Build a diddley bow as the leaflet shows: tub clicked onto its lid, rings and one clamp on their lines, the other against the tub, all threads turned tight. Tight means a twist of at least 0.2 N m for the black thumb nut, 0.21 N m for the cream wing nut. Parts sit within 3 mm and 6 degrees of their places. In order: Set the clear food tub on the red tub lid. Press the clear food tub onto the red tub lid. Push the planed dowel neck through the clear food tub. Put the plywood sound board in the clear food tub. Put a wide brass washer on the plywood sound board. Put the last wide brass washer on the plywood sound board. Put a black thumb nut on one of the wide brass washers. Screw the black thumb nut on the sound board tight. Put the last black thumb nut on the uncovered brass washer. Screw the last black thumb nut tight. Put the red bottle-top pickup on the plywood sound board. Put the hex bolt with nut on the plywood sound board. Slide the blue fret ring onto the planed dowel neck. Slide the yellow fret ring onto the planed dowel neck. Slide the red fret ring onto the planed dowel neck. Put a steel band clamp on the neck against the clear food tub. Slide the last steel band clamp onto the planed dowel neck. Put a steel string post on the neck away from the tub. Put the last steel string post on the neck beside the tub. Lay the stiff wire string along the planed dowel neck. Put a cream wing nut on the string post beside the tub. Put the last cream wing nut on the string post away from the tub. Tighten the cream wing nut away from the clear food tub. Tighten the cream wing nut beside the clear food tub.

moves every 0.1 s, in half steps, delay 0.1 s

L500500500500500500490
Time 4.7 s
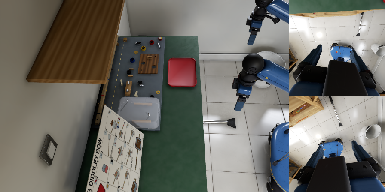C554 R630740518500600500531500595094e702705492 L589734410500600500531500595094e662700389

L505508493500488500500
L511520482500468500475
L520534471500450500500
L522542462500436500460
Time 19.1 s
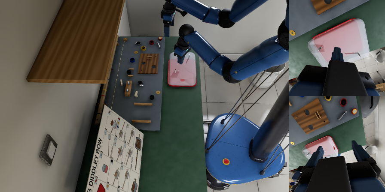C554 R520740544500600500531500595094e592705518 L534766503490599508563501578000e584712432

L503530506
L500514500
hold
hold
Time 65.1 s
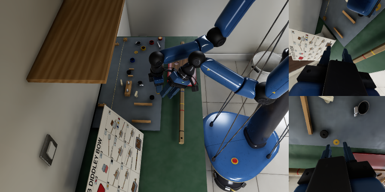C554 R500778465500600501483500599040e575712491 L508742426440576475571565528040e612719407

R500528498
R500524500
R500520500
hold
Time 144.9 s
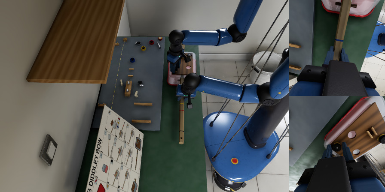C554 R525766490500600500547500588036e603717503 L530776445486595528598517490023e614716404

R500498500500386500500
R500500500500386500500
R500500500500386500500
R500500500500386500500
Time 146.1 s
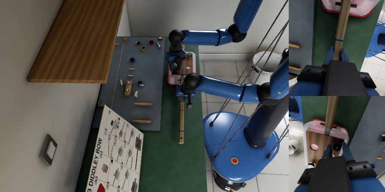C554 R525766490500600500415500447036e603717503 L530776445486595528598517490023e614716404

R502500500500412500484
R500498500500458500500
hold
hold
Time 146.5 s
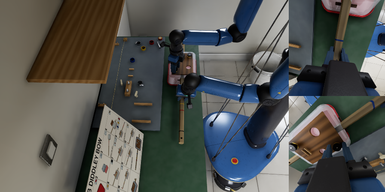C554 R525766490500600500452500412036e604717503 L530776445486595528598517490023e614716404

hold
hold
hold
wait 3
R500502500500548498500
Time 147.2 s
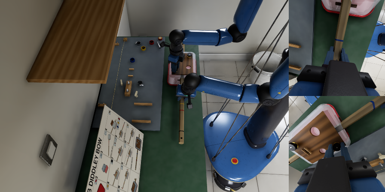C554 R525766490500600500452500412026e604717503 L530776445486595528598517490023e614716404

R500504500500596498500
R500504500500612500500
R500504500500614500500
R500504500500616500500
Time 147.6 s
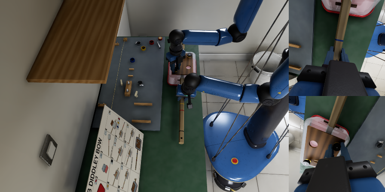C554 R525766490500600499408500462026e603717503 L530776445486595528598517490023e614716404

R500504500500616500500
R500504500500616500500
R500504500500616500500
R500504500500614500500
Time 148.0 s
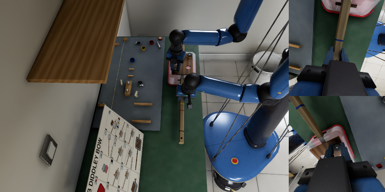C554 R525766490499600500417500556026e604717503 L530776445486595528598517490023e614716404

R500504500500614500500
R500504500500616500500
R500504500500616500500
R498504500498616500500
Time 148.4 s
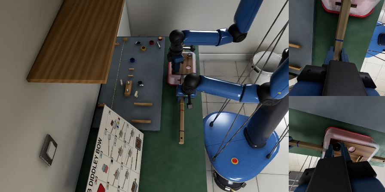C554 R525766490500600500489500599026e604717503 L530776445486595528598517490023e614716404

R498504500498616500500
R498504500500616500500
R498504502500614500500
R500504502500614500500
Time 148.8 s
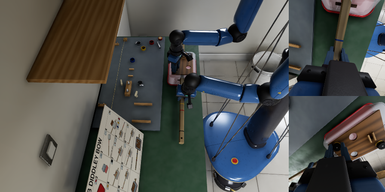C554 R525766490500600500569500573026e603717503 L530776445486595528598517490023e614716404

R500504502500616500500
R500504502500616500500
R500504502500616500500
R500504502500616500500
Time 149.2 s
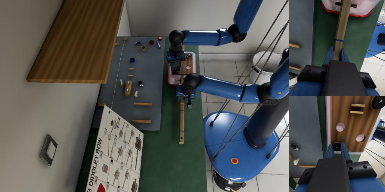C554 R525766490500600500600500494026e603717503 L530776445486595528598517490023e614716404

R500504502500616500500
R500504502500616500500
R500504502500606500500
R500504502500566500500
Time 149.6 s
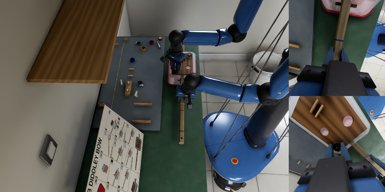C554 R525766490500600500562500421026e603717503 L530776445486595528598517490023e614716404

R500504502500524500500
hold
hold
R500500500
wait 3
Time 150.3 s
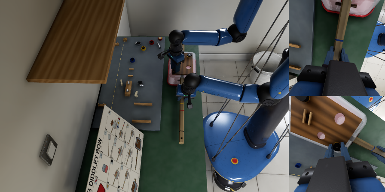C554 R525766490500600500553500415026e603717503 L530776445486595528598517490023e614716404

R500500500500500500510
hold
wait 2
R500500500500496500500
R500502502500462500500
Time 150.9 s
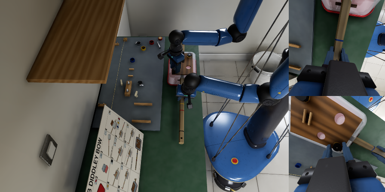C554 R525766490500600500554500416036e603717503 L530776445486595528598517490023e614716404

R500506502500416500500
R502506502500392500500
R502502500500386500500
R500498500500386500500
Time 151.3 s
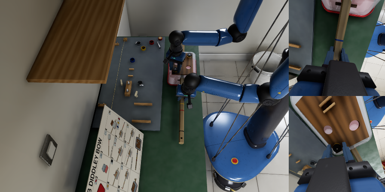C554 R525767490500600500597500474036e604717503 L530776445486595528598517490023e614716404

R500498500500386500500
R500500500500386500500
R500500500500386500500
R500500500500386500500
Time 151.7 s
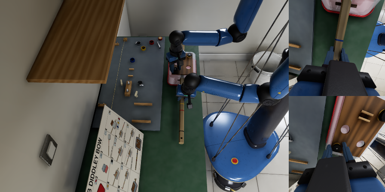C554 R525767490500600500582500557036e604717503 L530776445486595528598517490023e614716404

R500500500500386500500
R500500500500386500500
R500500500500386500500
R500500500500386500500
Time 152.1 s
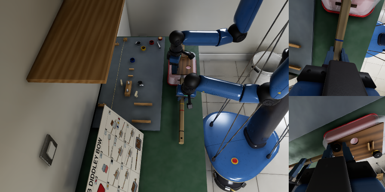C554 R525767490500600500509500600036e604717503 L530776445486595528598517490023e614716404

R500500500500386500500
R500498500500386500500
R500498500500386500500
R500500500500386500500
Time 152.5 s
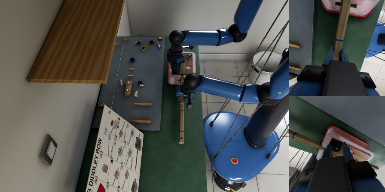C554 R525767490500600500437500578036e604717503 L530776445486595528598517490023e614716404

R502500500500386500500
R500500500500386500500
R500500500500386500500
R500500500500386500500
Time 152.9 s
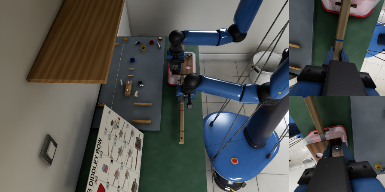C554 R525767490500600499400500492036e603717503 L530776445486595528598517490023e614716404

R500498500500386500500
R500498500500386500500
R500500500500388502464
R500500500500424502500
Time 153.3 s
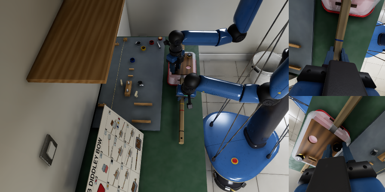C554 R525767490500600500442500419036e603717503 L530776445486595528598517490023e614716404

R502500500500470500500
hold
R500500500
hold
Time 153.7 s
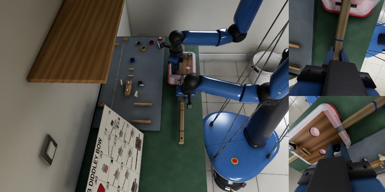C554 R525767490500600500453500412024e604717503 L530776445486595528598517490023e614716404

hold
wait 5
R498498500500548500500
R498496500500594500500
R498496500500608500500
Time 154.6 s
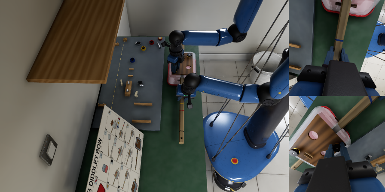C554 R525767490500600500425500433024e603717503 L530776445486595528598517490023e614716404

R500496500500610500500
R500496500500612500500
R500496500500612500500
R500498500500610498500
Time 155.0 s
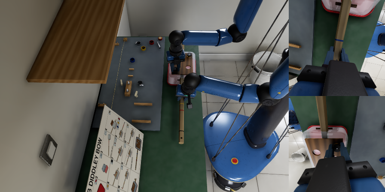C554 R525767490500600500401500512024e604717503 L530776445486595528598517490023e614716404

R500498500500610498500
R500496500500612500500
R502496500500610500500
R502498500500610500500
